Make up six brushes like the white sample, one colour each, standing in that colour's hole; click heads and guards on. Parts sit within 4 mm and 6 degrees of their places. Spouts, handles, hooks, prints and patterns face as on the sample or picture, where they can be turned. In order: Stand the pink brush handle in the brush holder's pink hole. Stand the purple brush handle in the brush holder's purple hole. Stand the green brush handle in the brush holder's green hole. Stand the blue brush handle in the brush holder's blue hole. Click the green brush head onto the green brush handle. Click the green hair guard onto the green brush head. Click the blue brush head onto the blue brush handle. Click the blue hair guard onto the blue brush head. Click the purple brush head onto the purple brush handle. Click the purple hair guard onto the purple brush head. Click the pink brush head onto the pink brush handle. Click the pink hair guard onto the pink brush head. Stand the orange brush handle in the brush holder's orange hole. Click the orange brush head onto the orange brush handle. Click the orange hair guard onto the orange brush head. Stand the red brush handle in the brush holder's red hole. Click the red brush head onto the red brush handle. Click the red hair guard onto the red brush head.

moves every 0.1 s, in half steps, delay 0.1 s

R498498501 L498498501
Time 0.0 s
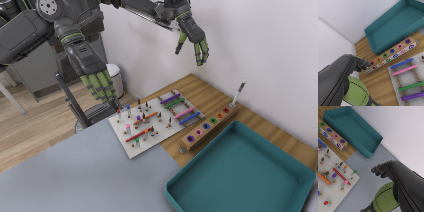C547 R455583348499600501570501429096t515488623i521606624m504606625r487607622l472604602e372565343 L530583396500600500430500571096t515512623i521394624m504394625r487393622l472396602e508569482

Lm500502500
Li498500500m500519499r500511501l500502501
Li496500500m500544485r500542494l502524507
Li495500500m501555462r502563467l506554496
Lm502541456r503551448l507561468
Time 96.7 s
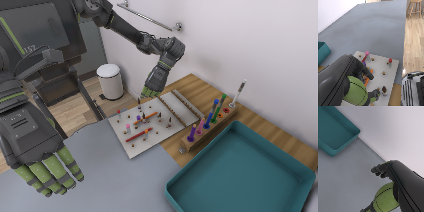C547 R450583289499600501570501429096t515488623i521606624m504606625r487607622l472604602e366565284 L485616378457590511526500597013t515473624i515432626m506457574r490460566l479461560e484599458

L498508501
hold
L497498499
hold
hold
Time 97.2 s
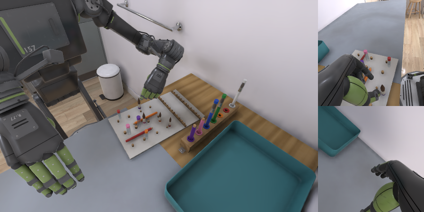C547 R450583289499600501570501429096t515488623i521606624m504606625r487607622l472604602e366565284 L484618378457589511526500597013t515473624i515432626m506457574r490460566l479461560e483600459

hold
L500498500
L502498499
hold
hold
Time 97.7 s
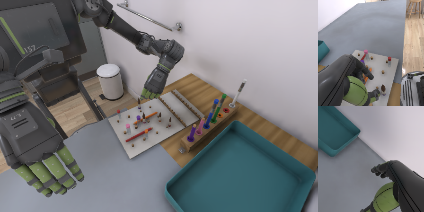C547 R450583289499600501570501429096t515488623i521606624m504606625r487607622l472604602e366565284 L485618378457590511526500597013t515473624i515432626m506457574r490460566l479461560e483600459

hold
L490506503
L485518505
L477532507502500499500
L473542509
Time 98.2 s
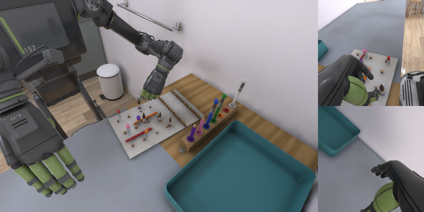C547 R450583289499600501570501429096t515488623i521606624m504606625r487607622l472604602e366565284 L483621379457590511526500597013t515473624i515432626m506457574r490460566l479461560e482600460

L481548507
L488548504
L494540501
L498532501501500502500i500501500
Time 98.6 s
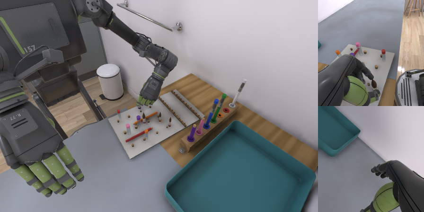C547 R450583289499600501570501429096t515488623i521606624m504606625r487607622l472604602e366565284 L479631380457589512526499597013t515473624i515432626m506457574r490460566l479461560e478603463

L498520501t500496499i501506499m500499500r500500499l500500499
L498512501t500498500i500503500r500501500l501500500
L498504501t500497500i500504499r500500499
Lt500500501i500499500r500500501
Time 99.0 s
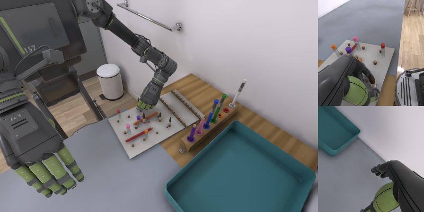C547 R450583289499600501570501429096t515488623i521606624m504606625r487607622l472604602e366565284 L479636380456589512526499597010t515471624i516436625m506457574r490460566l479461559e476605463

Li500499500
hold
Lt500495500i500504500
L498496501499500498500t500494500
L500496500t500494500i500504500
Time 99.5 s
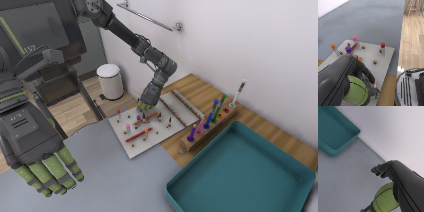C547 R450583289499600501570501429096t515488623i521606624m504606625r487607622l472604602e366565284 L479637380456589512526499597009t515470625i516436625m506456574r490460567l479461560e476605463

Lt500495500i500504500
L497500499t499495499i500504500
Lt500497499i500503499r500500499
L498500501t500493497i501506497m500500498r500500498l500500498
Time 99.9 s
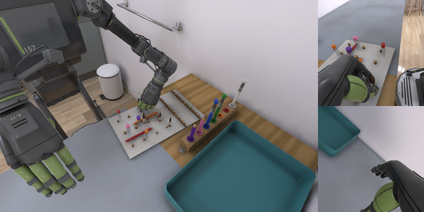C547 R450583289499600501570501429096t515488623i521606624m504606625r487607622l472604602e366565284 L479636380457589512526499597002t515465625i516440626m506456574r490460567l479461560e476605463

Lt501489496i502510496m500500497r500500497l500500497
L498498501t501488496m500500497r500500497
L498488501t501489497m500500497r500500497l501500497
L498474501m500500497r500500497
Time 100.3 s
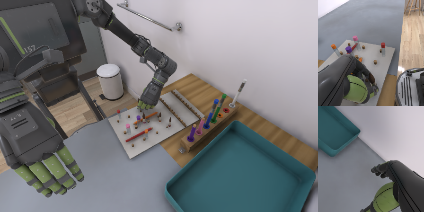C547 R450583289499600501570501429096t515488623i521606624m504606625r487607622l472604602e366565284 L479637380457589512526499597000t515464624i516441625m506456571r490460564l479461557e476605463

L504456494t501490497i501510497m500500497r500500497l500500498
L513442485499498498500m500500497r500500497l500500498
L533440468499490498500
L555442453500482500500m500500497r500499497l500499498
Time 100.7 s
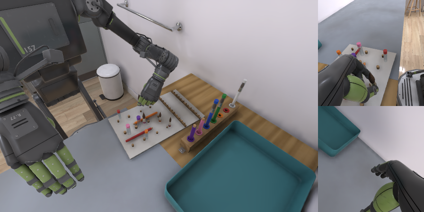C547 R450583289499600501570501429096t515488623i521606624m504606625r487607622l472604602e366565284 L481628378457590512525499597000t515463624i516441625m506456568r491460560l479461554e479603461

L567448442500478500500
L568456439500478500500m500500497l500499498
L567460438500480500500m500500497r499499499
L567462438500480500500
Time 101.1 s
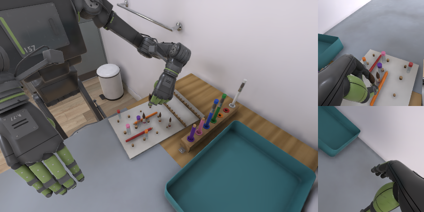C547 R450583289499600501570501429096t515488623i521606624m504606625r487607622l472604602e366565284 L495617366456590505511499599000t515463624i516441625m506456565r491459557l479460552e487599449

L570464439499478498500
L570464439499478498500m500499500r500499499l500499499
L570464439499480498500
L569464437499480498500
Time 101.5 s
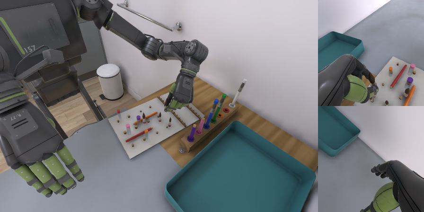C547 R450583289499600501570501429096t515488623i521606624m504606625r487607622l472604602e366565284 L511610351455589499495499600000t515463624i516441625m506455563r490458557l478459551e493593434

L567466438499480498500
L565470441499480498500
L557478449499484498500
L544488463499488498500
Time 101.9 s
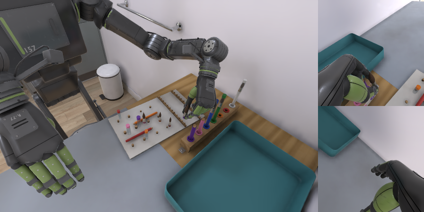C547 R450583289499600501570501429096t515488623i521606624m504606625r487607622l472604602e366565284 L526603337456589492480499598001t515463624i516441625m506455563r490458556l478459551e497582419

L523500480
L506510495
L499510503
hold
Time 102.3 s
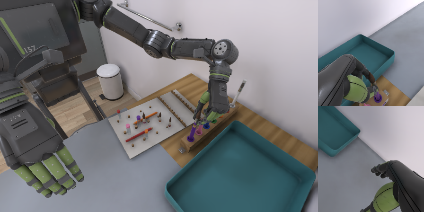C547 R450583289499600501570501429096t515488623i521606624m504606625r487607622l472604602e366565284 L533603332457590490475499597001t515463624i516441625m506455563r490458556l478459551e498577412

hold
hold
L496500502499500498500
L496504502
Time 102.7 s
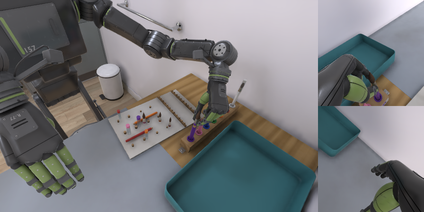C547 R450583289499600501570501429096t515488623i521606624m504606625r487607622l472604602e366565284 L533603332457590490475499597001t515463624i516441625m506455563r490458556l478459551e498577412

L497504504497500499500
L497504504
L498506501499498498500
L498506501
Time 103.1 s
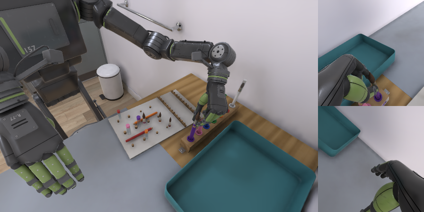C547 R450583289499600501570501429096t515488623i521606624m504606625r487607622l472604602e366565284 L533605332458590488475501597001t515463624i516441625m506455563r490458556l478459551e497579413

L496508502
L496510502
hold
hold
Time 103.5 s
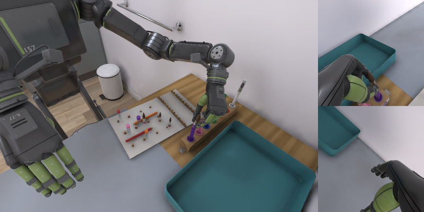C547 R450583289499600501570501429096t515488623i521606624m504606625r487607622l472604602e366565284 L533606332458590488474501597001t517463624i516440625m506455563r490458556l478459551e497580414

hold
hold
L496510502t500484494i503517493r500499500l500500501
L497512504t501478491i505523490
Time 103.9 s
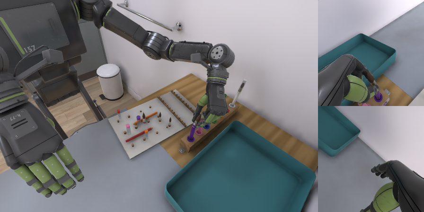C547 R450583289499600501570501429096t515488623i521606624m504606625r487607622l472604602e366565284 L533606332458590488474501597000t517463624i516440625m506455563r490458556l478459551e497580413

L497514504t500478490i504524489
L496514502t500477490
L496514502
hold
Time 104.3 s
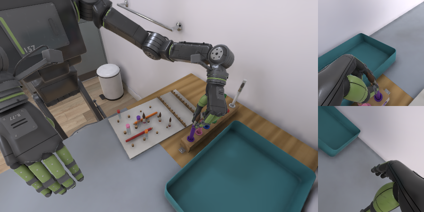C547 R450583289499600501570501429096t515488623i521606624m504606625r487607622l472604602e366565284 L533607332458590488474501597000t517462624i520441625m506455563r490457556l478459551e497580413

hold
hold
L496512502t502471486i501531484l501500499
L496514502t503469484i502532482
L496518502
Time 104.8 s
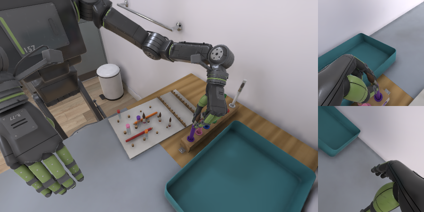C547 R450583289499600501570501429096t515488623i521606624m504606625r487607622l472604602e366565284 L533607332458590487474501597000t517462624i520441625m506455563r490457556l478459551e497580413

L497524504
L497528504
L497532504
L496536504t503468483
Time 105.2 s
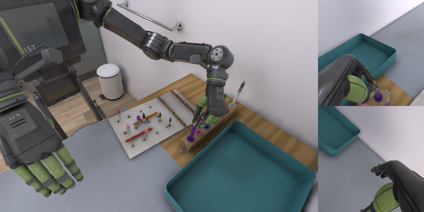C547 R449583289499600501570501429096t515488623i521606624m504606625r487607622l472604602e366565284 L533607332458590487474502597000t517462623i516442625m506455563r490457556l479459551e497580413

L496536504
L496534504
hold
hold
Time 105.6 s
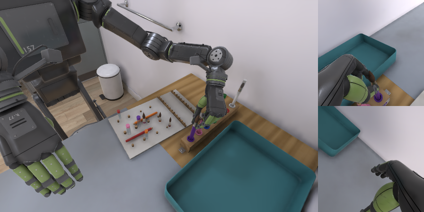C547 R449583289499600501570501429096t515488623i521606624m504606625r487607622l472604602e366565284 L533608332459590486474503597000t518462623i516442624m506455563r490457556l479459551e496580413

L498526505t501475489i505524489
L498516505t500491497i501509497
L497508504t500501500i500499500
L496500504t500503500i500497500
L496498504t500504500i500495500
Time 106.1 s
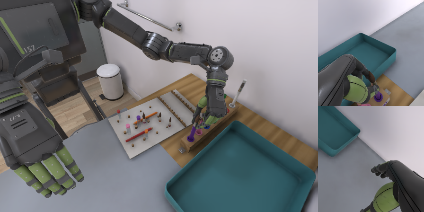C547 R450583288499600501570501429096t515488623i521606624m504606625r487607622l472604602e366565284 L533608332458590487474502597001t518464624i516441625m506455563r490457556l479459551e497580413

L496494504t498510500i499491500m500502503r500501502l500500503
L497486504t497511500i499490500m500501504r500502506l500501503
L499474503t497506501i499496501m500500506r500501504l501502506
L502456504i500500501m500500506l500501504
